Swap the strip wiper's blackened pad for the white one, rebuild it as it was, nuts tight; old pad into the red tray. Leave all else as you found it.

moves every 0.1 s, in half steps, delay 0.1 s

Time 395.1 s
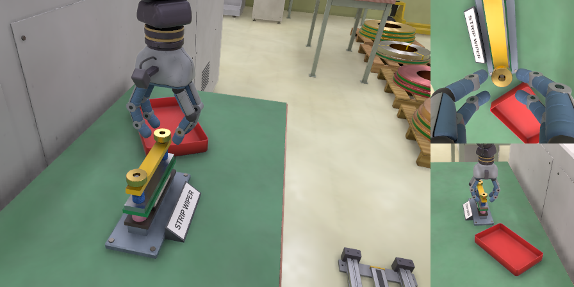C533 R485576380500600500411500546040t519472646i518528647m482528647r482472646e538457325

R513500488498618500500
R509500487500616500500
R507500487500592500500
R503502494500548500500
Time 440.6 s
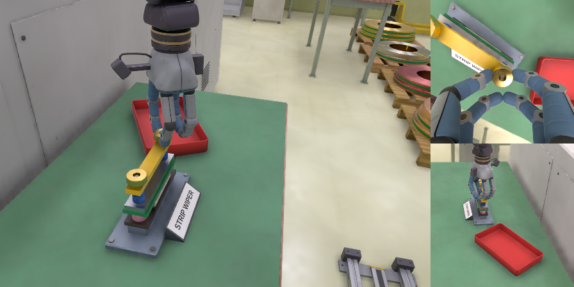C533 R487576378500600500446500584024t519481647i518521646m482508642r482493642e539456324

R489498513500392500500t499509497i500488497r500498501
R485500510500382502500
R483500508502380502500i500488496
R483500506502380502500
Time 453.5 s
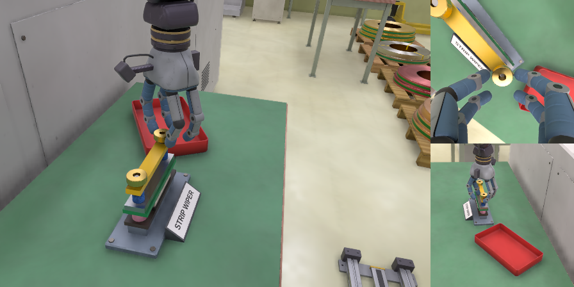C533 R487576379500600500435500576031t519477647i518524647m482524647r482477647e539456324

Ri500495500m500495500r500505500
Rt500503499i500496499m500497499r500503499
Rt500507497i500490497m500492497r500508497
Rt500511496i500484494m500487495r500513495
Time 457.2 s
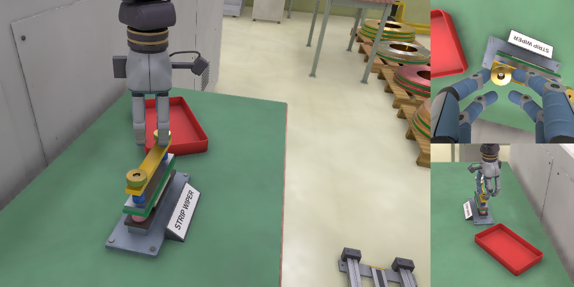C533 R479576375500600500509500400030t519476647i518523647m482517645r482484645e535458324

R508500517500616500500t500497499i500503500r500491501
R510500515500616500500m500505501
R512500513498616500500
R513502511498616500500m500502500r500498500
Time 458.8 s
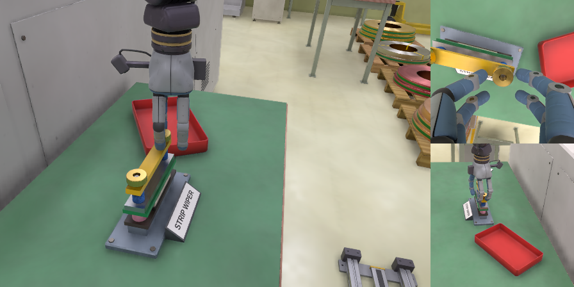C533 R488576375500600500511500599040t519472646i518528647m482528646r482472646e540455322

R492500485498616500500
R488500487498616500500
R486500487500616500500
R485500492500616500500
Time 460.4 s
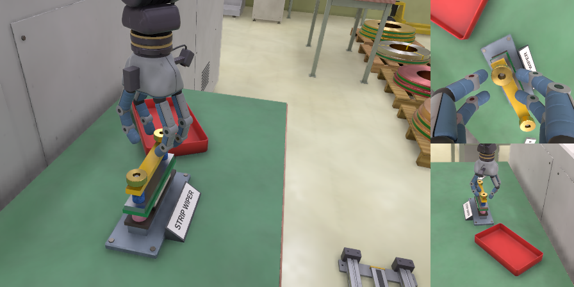C533 R481576372500600500583500444035t519474646i518525647m482526646r482474646e537456322

Rt500505500i500494500m500495500
Rt499500500m500495500r500504500
Rt500502500i500498500m500498500r500502500
Rt500506498i500492497m500493498r500508498
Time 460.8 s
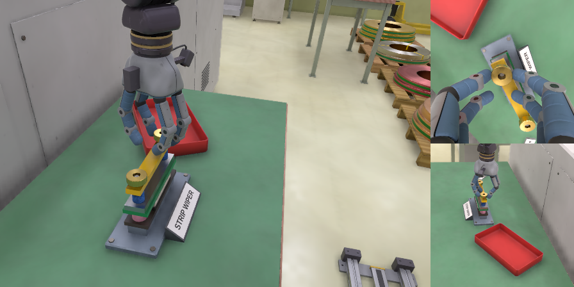C533 R481576372500600500583500444027t518478647i518521647m482520646r482480646e537456322

Rt500511496i500486494m500488495r500512495
Rt500512496i500483494m500486495r500514495
R500500500500498500500t500513496i500482494m500489496r500511496
R502498498500490500500
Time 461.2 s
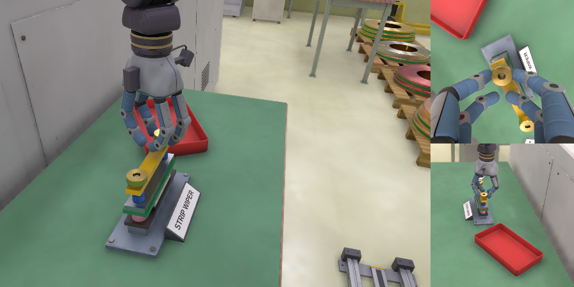C533 R481577372500600500583500445024t518480646i518520646m482508642r482492642e537456322

R502498498500478500500
R506500497500458500500t500512496i500483494m500498500r500502500
R510500497500438500500t500511496i500485494m500499500r500501500
R514498496502414500500t499509497i500486495m500501501r500499501
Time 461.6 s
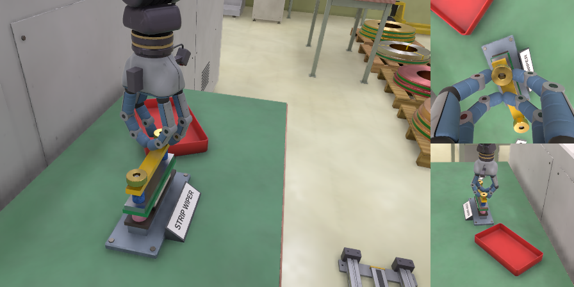C533 R481577372500600500591500458024t519480646i518520647m482507642r482493642e537456321

R516500498502396500500t499508497i500488496m500503501r500498501
R516500502500384500500i500488496r500497501
R517500506500382500500t500507498i500489497m500503501r500497501
R515498510500380502500
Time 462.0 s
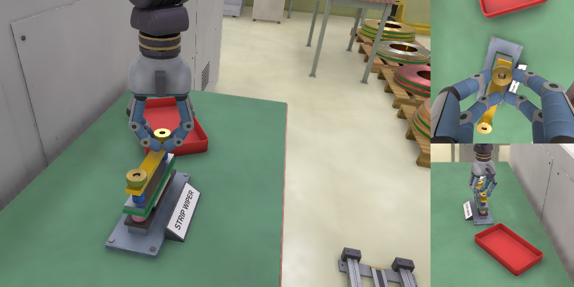C533 R485576372500600500594500534025t519480646i518521647m482509643r482491643e539455321

R514498513502380502500t500508498i500486496m500499500r500501500
R510500515502380500500t499508497i500486495m500498499
R508500515502382500500t499508497i500487495m500499499r500501499
R504500518500382500500t499506498i500490497m500503501r500497501
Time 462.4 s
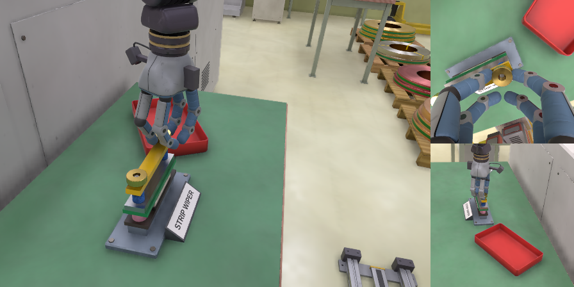C533 R487576374500600500538500592024t519480647i518520647m482509643r482491643e540455322

R500500518500382500500
R498500516502380500500t499508497i500488496m500501500r500499500
R496500515502380500500t499509497i500486495m500497499r500503499
R489500513500380500500i500485495m500496498r500504498
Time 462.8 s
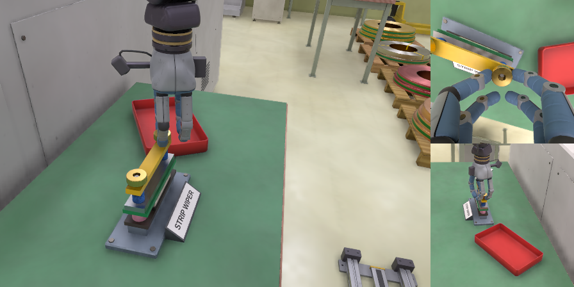C533 R487576377500600500468500595025t519480647i518521647m482512644r482489644e540456323

R489500513500382500500t500510496i500484494m500495498r500505498
R485500510500382500500t500510497m500497499r500503499
R483500508502380500500i500485495m500499500r500501500
R482500504502380500500t499509497i500486495
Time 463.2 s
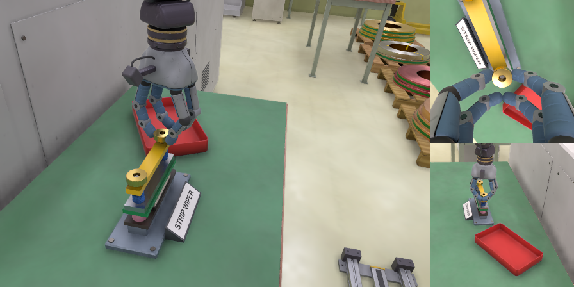C533 R485576380500600500405500531024t519480646i518520646m482507642r482493642e538458326

R482500498502380502500t499509497i500487496m500501501r500499501
R482498498502380502500t499508498i500489497m500502501r500498501
R483500494500380500500t499508498i500490497m500503501r500497501
R485500490502382500500t499507498r500497501
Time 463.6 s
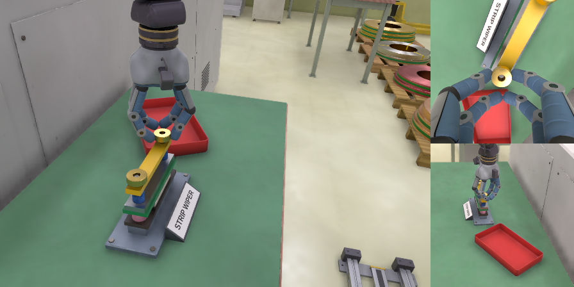C533 R481576379500600500413500450024t520479647i518519646m482509643r482492643e536458325

R486500487502382500500i501492498m500503501r500497501
R492498483500382502500t499505498i501493498m500504501r500496501
R492500485500380502500t499506498i501494498
R500500482500380500500i501493498
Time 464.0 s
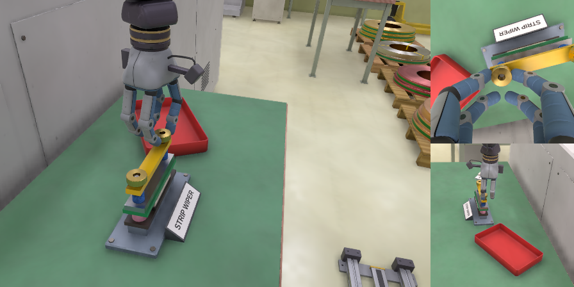C533 R479576377500600500477500403025t519479647i518520647m482512644r482488644e535458324

R500500482502384500500t499509497i501489496m500497499r500503499
R502500486502404500500t499512495i501484494m500492497r500508497
R503500490500430500500t499513495i501483494m500491497r500509497
R503500494500462500500i501483494
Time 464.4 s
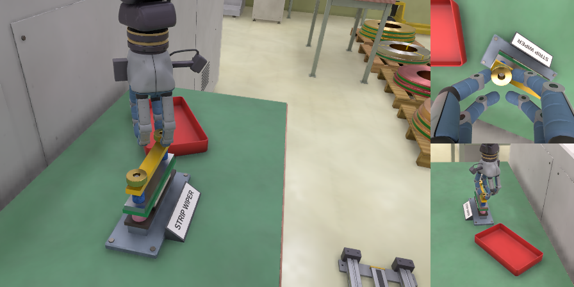C533 R479576374500600500548500412024t519480647i518520646m482509643r482491643e536457322

R502500498500484500500t500511496i501484494m500498499r500502499
Ri501486495m500500499r500500499
Rt500510497i501487496m500501501r500499501
R500498500500502500500t500507498i501491497m500501501
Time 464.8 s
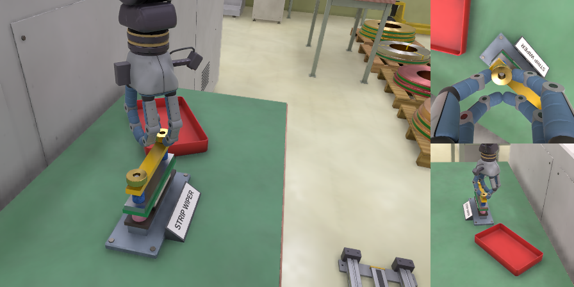C533 R480576373500600500558500419024t519480646i518520646m482507642r482493642e536457322

R500500500500506500500t500502499i500497499m500500501r500500501
R500500502500514500500t499500500i500501500m500499499r500501499
R498500504500528500500m500500499r500500499
R497500506500544500500t500500499i500501500
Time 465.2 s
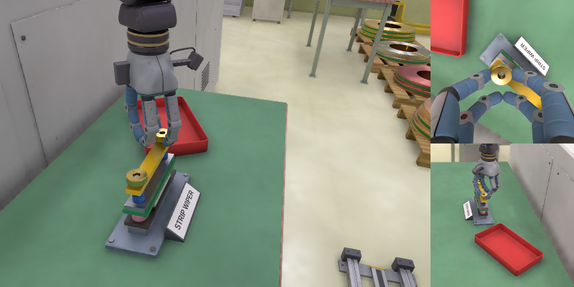C533 R479576373500600500554500416026t519478647i518520647m482508643r482493643e536457322

R497500510500572500500t500499500i500501500m500502500r500498500
R498500514498596500500t501497500i500503500m500503501r500496501
R500500516498608500500t500493500i500506500m500511502r500488502
R502500516498612500500i500506500m500515503r500484503
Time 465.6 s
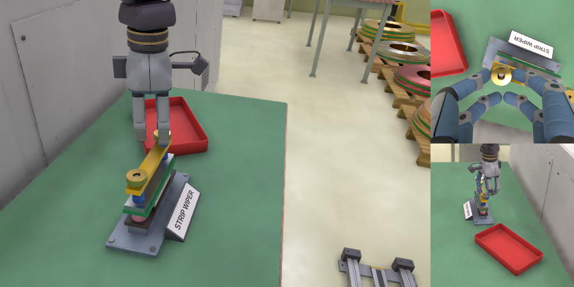C533 R479576376500600500501500400031t519476647i518523647m482510643r482490643e535458324

R506500515500612500500t500496500m500515503r500485503
R508502515500612500500t499500500m500511503
R512500513500612500500t500501500r500494502
R513500511498612500500r500497501
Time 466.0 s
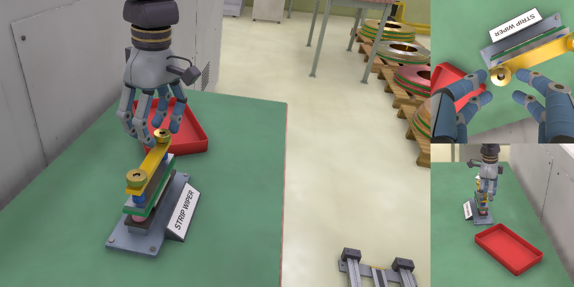C533 R480576379500600500430500429041t518471647i518528647m482526646r482475646e536458325

R517500508498612500500m500502500
R517502504498612498500r500499500
R518500500500612498500
R516500498500612500500
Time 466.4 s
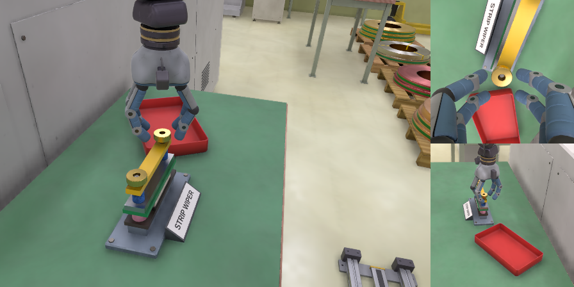C533 R483576380500600500401500489041t519471647i518528647m482528647r482473647e537458326

R516500496500612500500
R515500492498612500500
R513500488498612500500
R509498487500606500500
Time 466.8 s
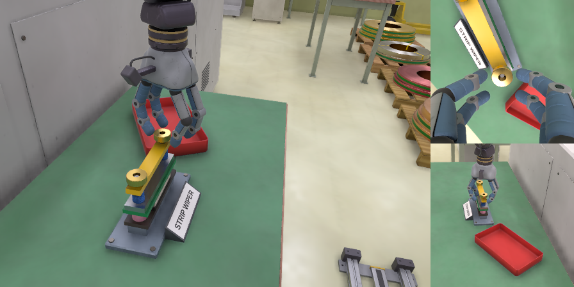C533 R487576379500600500429500570041t519471647i518528647m482528647r482472647e539456324

R505500491500568500500
R502500496500528500500
hold
hold
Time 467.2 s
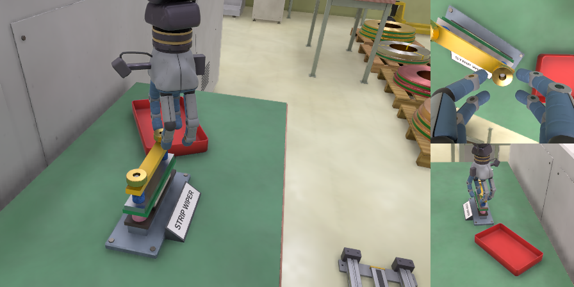C533 R487576377500600500462500593041t519471647i518528647m482528647r482472647e540456324

Rt500502500i500498500m500498500r500502500
Rt500505500i500495500m500495500r500505500
Rt500505500
Rt500505500i500495500m500495500r500505500
Rt500505500i500495500m500495500r500505500
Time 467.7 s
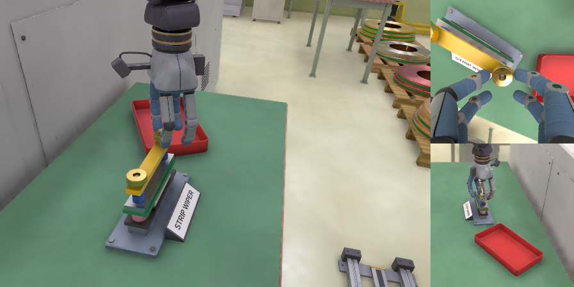C533 R487576377500600500462500593031t519477647i518524647m482524647r482477647e540456324

Rt500505500i500495500m500495500r500505500
Rt500502499i500497499m500498499r500503499
Rt500505498i500491497m500493498r500507498
Rt500508497i500486495m500489496r500511496
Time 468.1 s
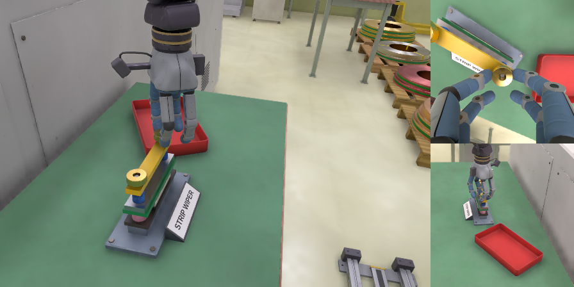C533 R487576377500600500462500593026t519479646i518522647m482519646r482482646e540456324

Rt500510497i500485495m500488496r500511496
Rt500511496i500483494m500490496r500510496
R500500502500490500500t500512496i500483494m500494498
R500500504500478500500i500482494m500496499r500504499
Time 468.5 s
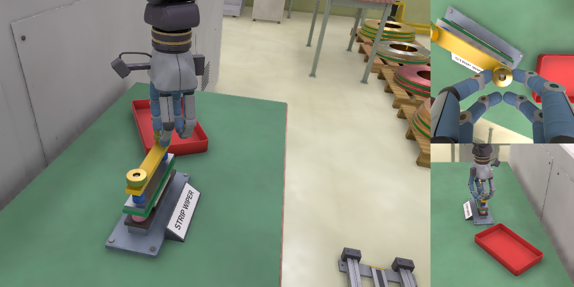C533 R487576378500600500460500592024t519480646i518521646m482507642r482493642e540456324

R499500506500458500500
R495498507500440500500
R491498509500414500500i500483494
R487500510500396500500t499510497i500484495m500499500r500501500
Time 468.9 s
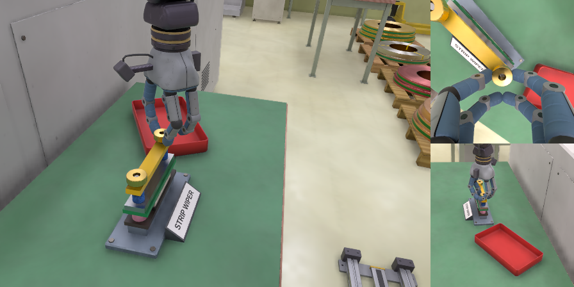C533 R486576379500600500427500569024t519481646i518521647m482507642r482493642e539456325

R485500508502386500500t499509497i500485495m500501500r500500501
R485500508502384502500i500487496m500501501r500499501
R484500504502384502500t499508498i500489497m500503501r500498501
R482500500500384500500t499507498i501491497m500504501r500496501
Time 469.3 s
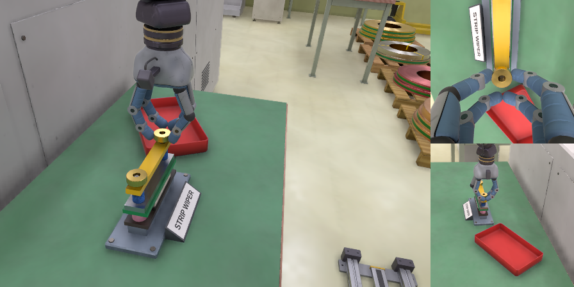C533 R483576380500600500400500496024t519480647i518520647m482508643r482492643e537458325

R482498498502384500500t499506498i501492497m500504501r500495501
R483500494502384500500t499505498i501493498m500504501r500495501
R485498490502382502500t499506498i501493498r500497501
R488500485500382500500t499508497i501491497m500499500r500501499
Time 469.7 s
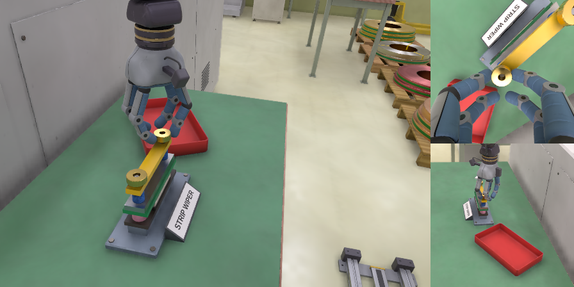C533 R480576379500600500427500432025t519479647i518520647m482512644r482488644e536458325

R492500485500384500500t499508498i501491498m500499500r500501500
R494500483500384500500t499510497i501489497m500497499r500504499
R500500482500384502500t500507498i501492498m500501500r500500501
R500500482502388502500t500508497i501491497m500499500r500501500
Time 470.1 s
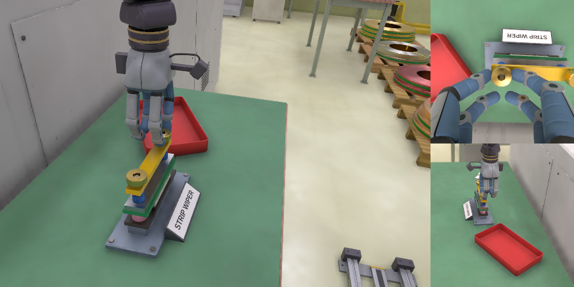C533 R479576375500600500509500400024t519479647i518520647m482511644r482490644e535458324

R502500486502406500500t500506498i501494498m500502501r500497501
R503500490500430500500i501493498r500498500
R503500494500460500500i501494498m500503501r500497500
Ri501494498
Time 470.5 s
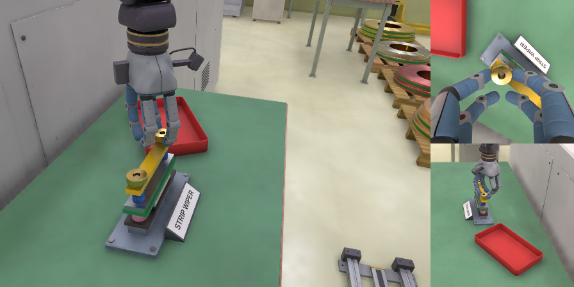C533 R479576373500600500556500417025t519479647i518520647m482512644r482488644e536457322

Rt499507498i501493498m500501500r500499500
Rt499508498i501492498m500498500r500502500
Rt499506499i501494499m500499500r500501500
R500498500500506500500t500502500i500498500
R498500502500514500500t501500500i500501500m500501500r500499500
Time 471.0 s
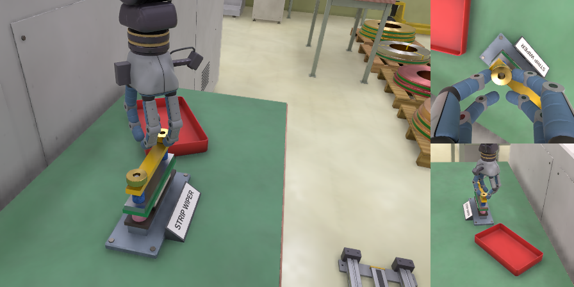C533 R480576373500600500557500418025t519479647i518520647m482513645r482487644e536457322

R498500504498528500500t501499499m500502500r500498500
R497500506498546500500t500499499i500501499m500503500r500497500
R497500510500574500500t500499499i500501499m500503500r500497500
R498500514500598500500t500497500i500503500m500504500r500496500
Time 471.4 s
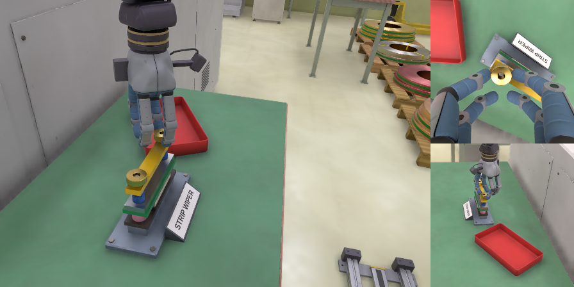C533 R479576374500600500528500404029t519477647i518522646m482515645r482485644e536457323

R500500518500612500500t500493500i500507500m500510501r500491501
R502500518498616500500t500494500i500506500m500510501r500490501
R506502515498616500500t499498500m500509502r500491502
R510502515498616500500r500494501
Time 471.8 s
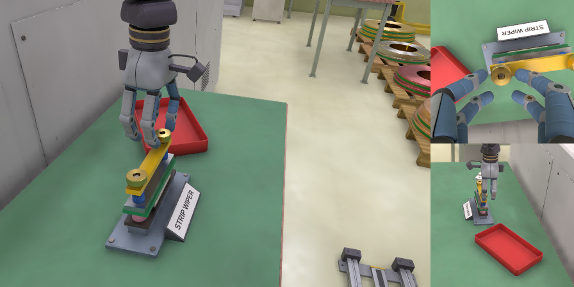C533 R479576378500600500451500413041t519471647i518528646m482525646r482476645e535458325

R512500513500616498500m500503501
R515500510500616498500
R517500506500616500500
R517500504498616500500m500501500
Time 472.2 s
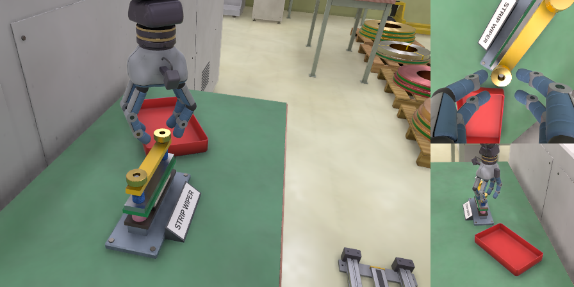C533 R482576380500600500403500476040t518472647i518528646m482527647r482473646e537458326

R516500500498616500500
R518500496498616500500
R517500492500616500500
R515500490500616500500
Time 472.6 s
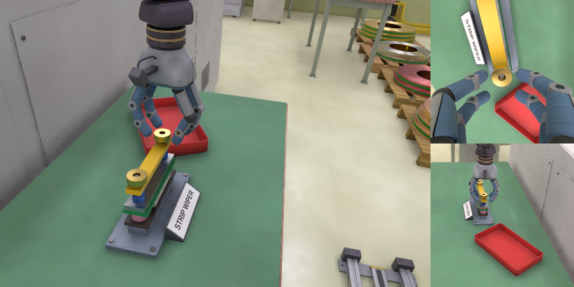C533 R486576379500600500416500554040t518472647i518528646m482528647r482473646e539457325

R511500489500616500500
R508500485498616500500
R506502483498616500500
R502500482498616500500
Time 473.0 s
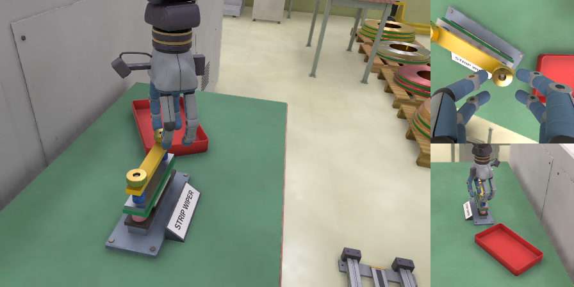C533 R488576377500600500481500598040t518472647i518528646m482528647r482473646e540455323

R498500482498616498500
R496500482498616498500
R492500485500616500500
R488500487500616500500
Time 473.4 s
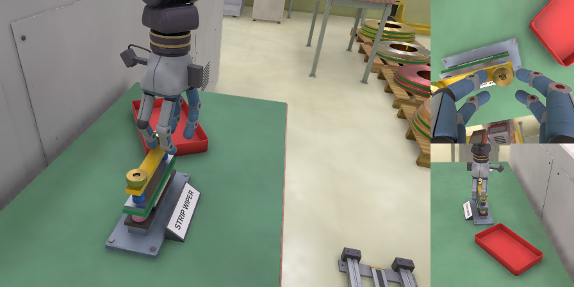C533 R487576373500600500550500587040t518472647i518528646m482528647r482473646e540455322

R485500490500616500500
R485500492498616500500
R483500496498616500500
R482500498498616500500
